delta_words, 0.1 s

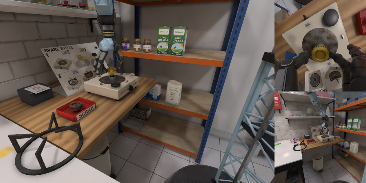R -157 231 817, 1 100 0, -84 0 -55, 51, tips 0 -38 175, 30 94 177, 0 36 178, -30 94 176. Base. Camera 379, 0 43 90, 100 -1 0

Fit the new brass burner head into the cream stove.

R down 10 close 15t500523493i500501499m500465488r500500500 B500500500
